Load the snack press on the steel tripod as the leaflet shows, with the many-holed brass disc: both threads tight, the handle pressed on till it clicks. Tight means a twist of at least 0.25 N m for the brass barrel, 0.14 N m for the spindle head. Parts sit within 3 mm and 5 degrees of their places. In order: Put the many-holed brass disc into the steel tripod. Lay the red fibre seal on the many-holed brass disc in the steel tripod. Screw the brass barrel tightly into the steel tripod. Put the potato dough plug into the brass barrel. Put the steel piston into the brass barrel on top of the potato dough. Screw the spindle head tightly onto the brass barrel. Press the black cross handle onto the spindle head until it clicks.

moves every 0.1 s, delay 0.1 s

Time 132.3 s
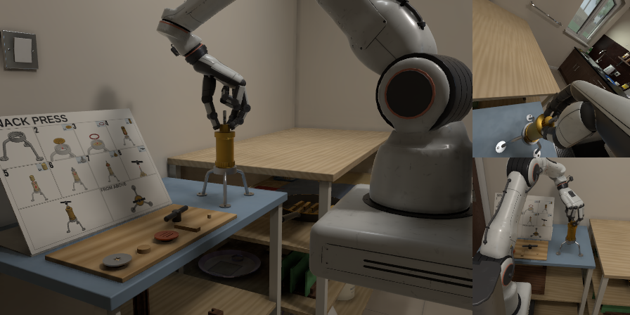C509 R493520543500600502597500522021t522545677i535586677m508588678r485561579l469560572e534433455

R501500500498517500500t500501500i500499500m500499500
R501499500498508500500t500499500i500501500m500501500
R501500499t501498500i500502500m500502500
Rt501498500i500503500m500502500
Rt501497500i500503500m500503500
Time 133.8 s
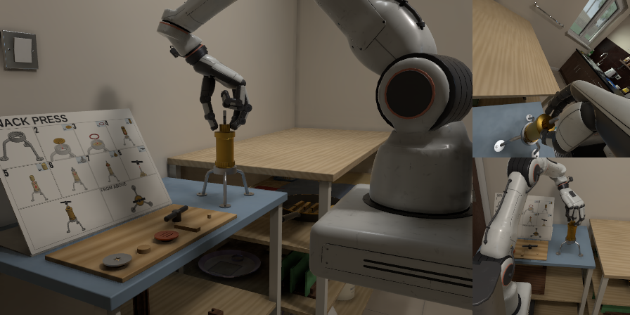C509 R494520543500600499592500540036t522538676i534595678m509595678r486558591l470555584e533434455

R500498497501455501500r500499502
R500498497501453501500
R501497498501453501500
R501497498501455501500
R501498498501459501500
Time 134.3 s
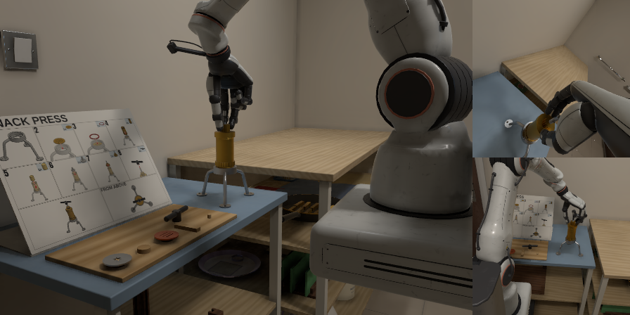C509 R494520542501600499528501596036t522538676i534595678m509595678r486557593l470556584e550418439

R502498498501465501500
R502498499501472502500
R502498500500479502500
R502498500500482501500
R502499500500482501500
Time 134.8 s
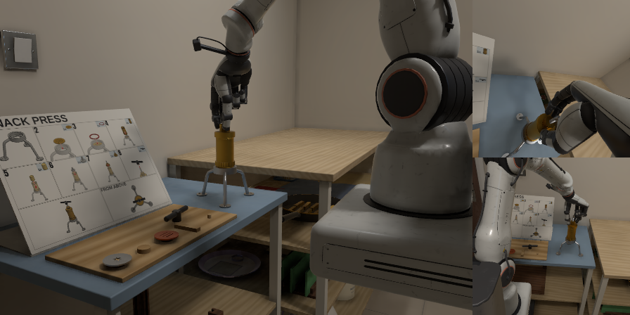C509 R494520542501600500472501596036t522538676i534595678m509595678r486557593l470556584e560414434

R502499500500482501500
R502499500500482501500
R501499500500483501500
R501500500500483501500
R502500500500483501500
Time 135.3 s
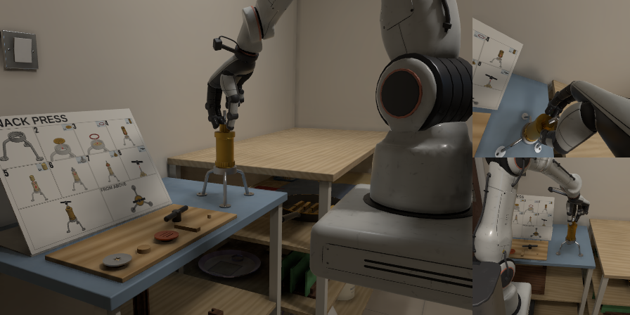C509 R494520542501600500442500581036t522538676i534595678m509595678r486557593l470556584e562414435

R502499500499482501500
R501499499499480501500
R500500499499477501500
R500500500499475501500
R501499500499472501500
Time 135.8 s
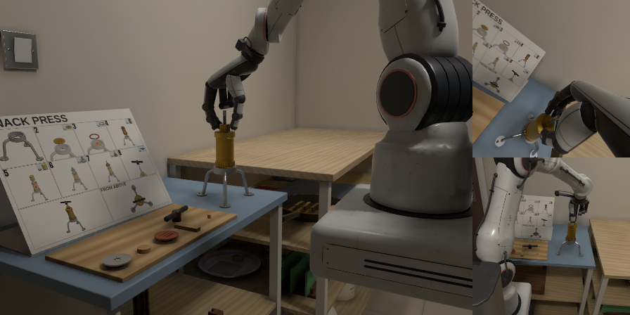C509 R494520542501600501415500553036t522538676i534595678m509595678r486557593l470556584e563416441

R501499500499467500500
R501500500499461500500
R501501500498457500500
R501500500498455500500
R500500499498454500500
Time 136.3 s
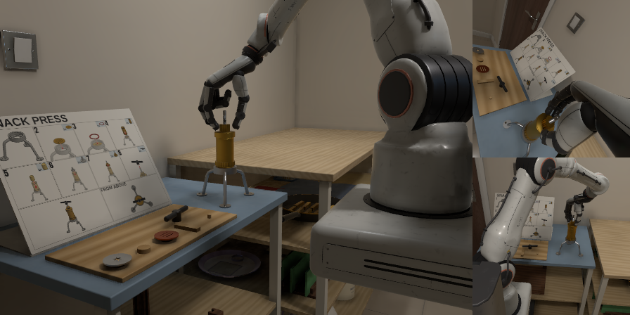C509 R494520542501600502401501485036t522538676i534595678m509595678r486557593l470556584e560424456

R500500499498455500500
R500501499497458499500
R500500499497462499500t500502500i500498500m500497500
R500500499498476499500t500504500i500496500m500495500
R500500498498489498500m500495500
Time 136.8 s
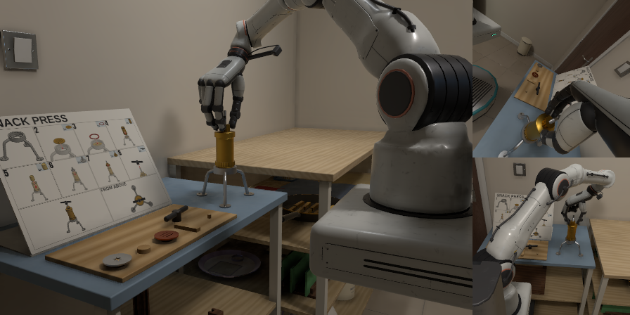C509 R494520542498600501440500420034t522538676i534594678m509593678r486557593l470556584e550442476

R500500498498496498500t500503500i500496500m500495500
R500500499499500499500t500503500i500496500m500495500
R501499499500502499500i500496500m499500500
R501499498500505500500t499503500i500496500
R501499499500514500500t500498500i500496500m500501499
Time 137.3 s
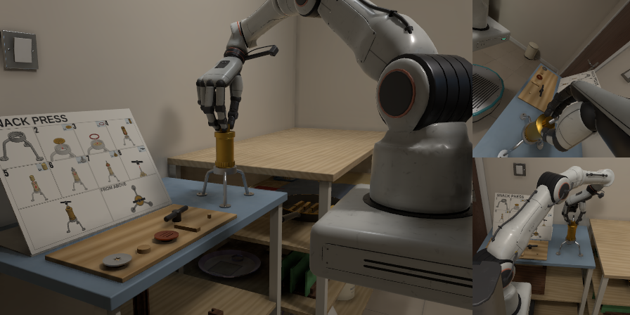C509 R494520542500600500443500418025t522542676i534587678m509589678r486557593l470556584e548447478

R501499499500524500500i500496500
R501498498501533501500t500502500i500499500m500498500
R500498499501540501500t500508499i499498499m500495499r500500498l500500498
R501497499502545501500t501512497i499497498m500494498r500500496l501500496
R501497499502546501500i499496498r500500496
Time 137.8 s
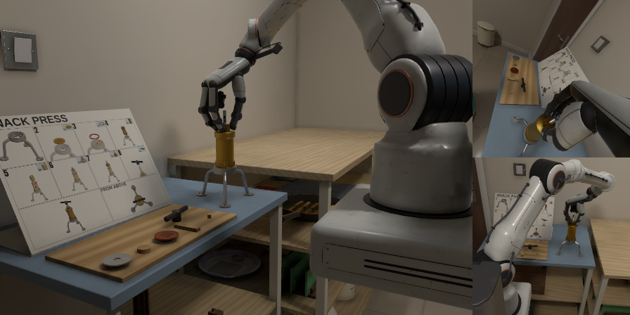C509 R494521542502600498408501462022t521544676i534586678m509589678r486557592l470556583e555434469

R501497499503545502500t501510498i499494499m500493498r500500496l501501496
R501497499503543502500i499494499r500500496l501501496
R501496499503538501500r500501496
R501497499502531500500r500501496l500501497
R501497499502527500500r500501496l500501497
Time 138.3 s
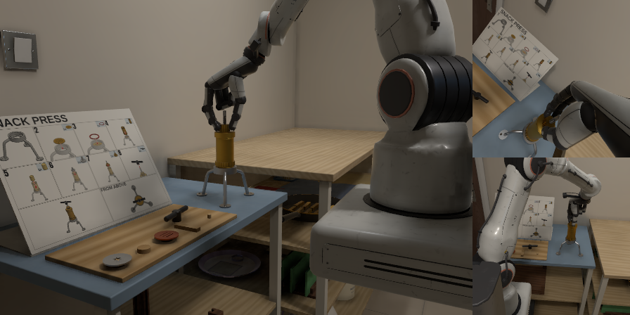C509 R494521542500600498408501538021t521545676i534586678m509589679r486557586l470557577e562419448

R501497499502525500500
R501497499502523500500m499493497r500501496l500501497
R501497500502520500500
R501496500502517499500
R501496499501517499500r499502499l500501499
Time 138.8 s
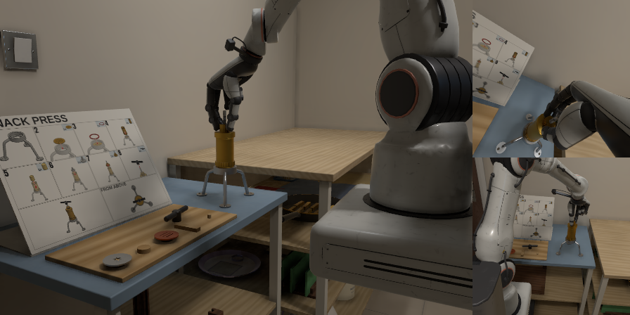C509 R494521542499600499433501574021t522545677i534586678m509589678r486559581l469559573e563415438

R500496499501517500500
R500496499501517500500
R500497499501517499500
R500497499501518499500
R500497499501518500500
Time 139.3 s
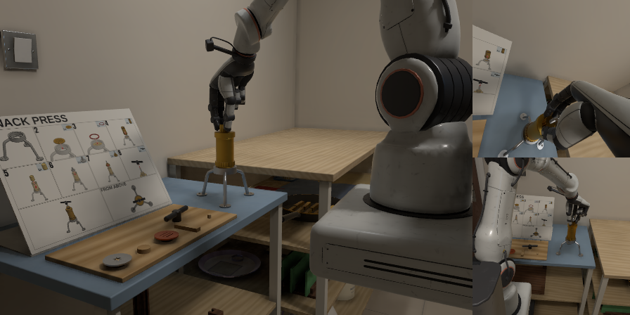C509 R494521542500600499460501592021t521545677i534586678m509589678r486560580l469560573e562414435

R500497499500518500500
R500497499500522499500
R500497499500527499500
R500497499500531499500
R500497499500538499500
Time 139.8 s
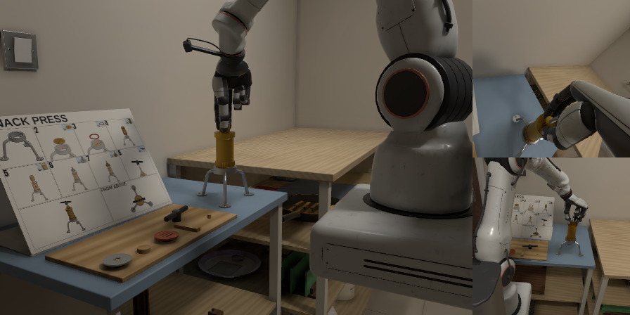C509 R494521542499600500503501600021t521545677i534586678m509589678r486560580l469560573e558415435

R500497499500544499500
R500497499500547499500
R501498500500548499500
R501498499499546499500
R501498499499545499500
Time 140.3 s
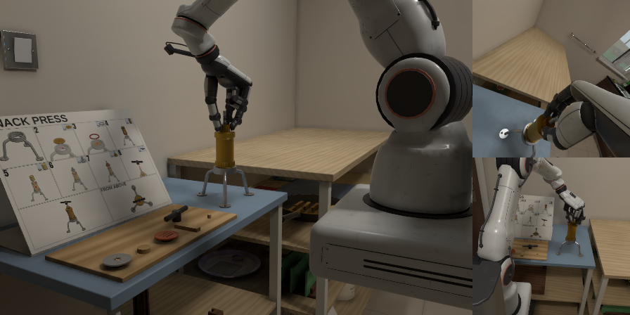C509 R494521543499600501576500565021t521544677i534585678m509588678r486560580l469560573e543423445

R501499499498542499500
R501499499498539500500
R501499499498531500500t501506498i499497499m500497499
R501499498499518500500t500501500i500499500m500499500
R500499498499508500500t500499500i500501500m500501500
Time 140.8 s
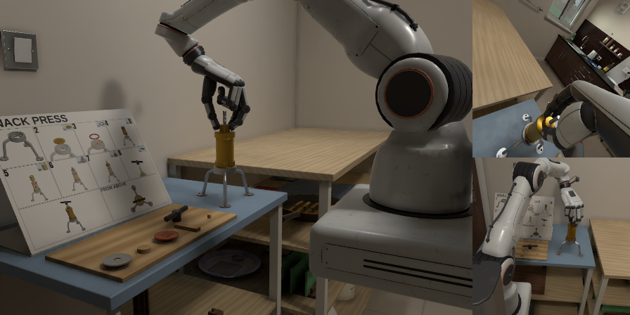C509 R494520543500600501600500502021t521544677i534585678m509588678r486560580l469560573e530440461

Rt500499500i500502500m500502500
Rt500498500i500503500m500502500
Rt500497500i500503500m500503500
Rt501494500i500509500m500506500r500498503l500499502
Rt501496500m500504500r500499505l501497507
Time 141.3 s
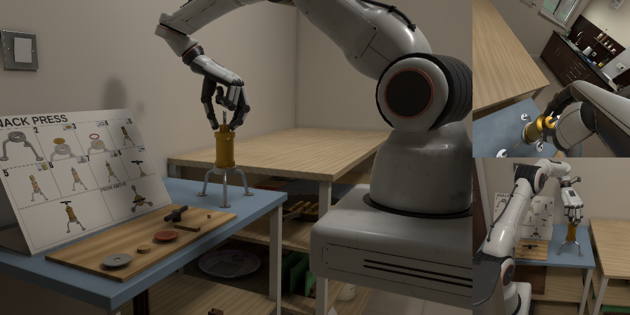C509 R493520543500600501600500498028t520541677i534589678m509592679r486560580l469560573e529443462

Ri499505500r500499505l500498505
Rr500499509l501498507
R501499499500497500500l501499506
R501499499500489500500r500499507
R501498499500479500500r500500503
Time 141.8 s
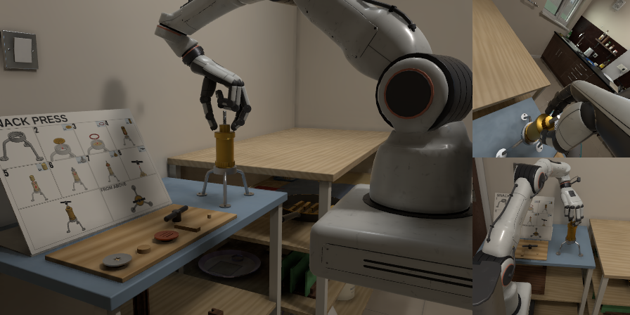C509 R494521543500600500600500502037t521537677i533595678m509595679r486557591l469556583e529442462

R500498498500468500500r500500502l501500501
R499498498500460500500
R500498497500456501500
R500498497500454501500
R501497498501453501500
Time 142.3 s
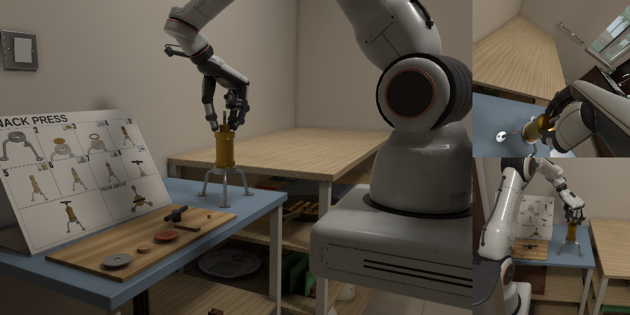C509 R494521542500600499576500565037t521537677i533595678m509595679r486557593l470556584e539427449

R501498498501452501500
R501498497501455501500
R501498497501458501500
R502498498501463502500
R502498500501471502500
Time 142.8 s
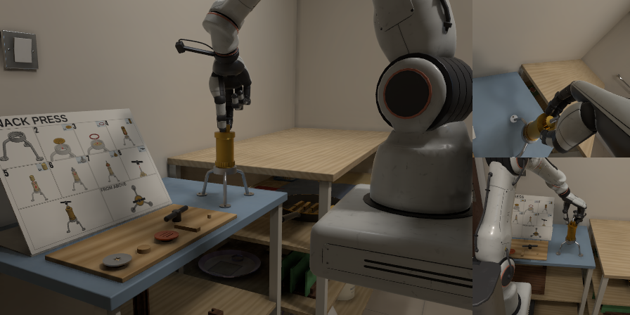C509 R494521542502600499502501600037t521537677i533595678m509595679r486557593l470556584e555416436

R502497500501478502500
R502498500500481501500
R502498500500482501500
R502499500500482501500
R502499500500482501500
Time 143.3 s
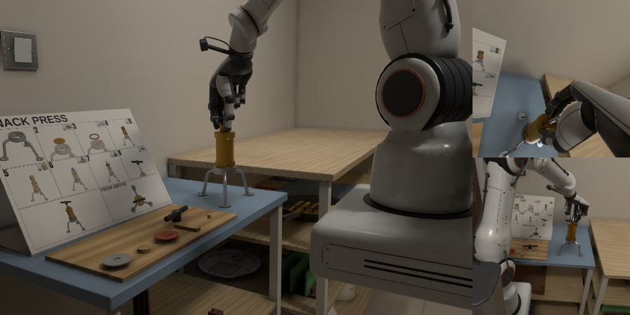C509 R494520542501600500461500592037t521537677i533595678m509595679r486557593l470556584e561414434

R502500500500482501500
R502500500500483501500
R501500500499483501500
R501499500499482501500
R501499500500480501500
